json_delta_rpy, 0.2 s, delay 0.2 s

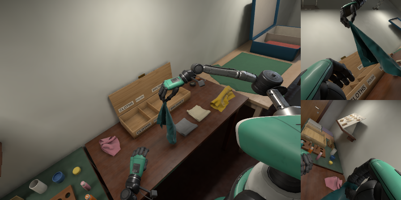R 568 -50 1155, 18 39 -90, 37 83 43, 0, tips 16 45 122, 21 57 125, 5 56 124, -12 53 122, -27 55 109. L 511 170 938, 47 -61 -64, -40 50 -77, 40, tips 15 -20 124, 21 -74 126, 4 -74 125, -12 -75 122, -28 -76 109. Base. Camera 97 329 1692, 65 -40 -65, -62 -77 -15

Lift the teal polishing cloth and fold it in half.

{"right": {"position": {"x": 1.2, "y": -0.3, "z": 0.3}, "rotation": {"roll": 0.1, "pitch": -0.1, "yaw": -3.6}}, "left": {"grip": 0.42}}
